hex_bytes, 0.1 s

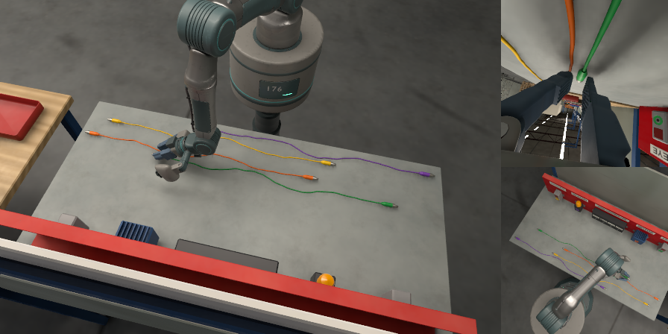R -306 1030 643, -77 62 15, -22 -4 -97, 21. Base. Camera 1917, 2 86 50, 100 -2 0

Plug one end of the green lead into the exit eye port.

8167FD812800800800C3E800800800
